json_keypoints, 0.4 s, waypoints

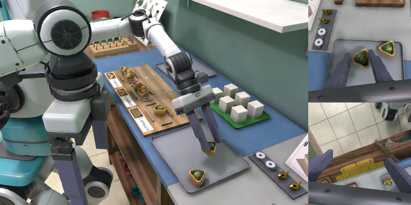R 342 -376 261, 0 0 -100, 0 100 0, 128. L 604 -92 86, 41 -44 -80, -73 -68 0, 44. Base. Camera 485 -688 616, -8 83 -55, 100 8 -1
{"right": {"points": [342.2, -376.2, 381.3, 342.1, -450.1, 261.2, 342.4, -302.1, 261.4]}, "left": {"points": [554.7, -38.5, 181.2, 580.6, -113.5, 85.7, 627.5, -70.1, 85.7]}, "base": [0.0, 0.0, 0.000]}

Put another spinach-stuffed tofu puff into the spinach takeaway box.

{"right": {"points": [342.1, -375.7, 381.6, 342.1, -449.7, 261.6, 342.3, -301.7, 261.6]}, "left": {"points": [475.5, 75.6, 195.5, 491.0, -1.6, 99.5, 542.8, 35.0, 99.4]}}
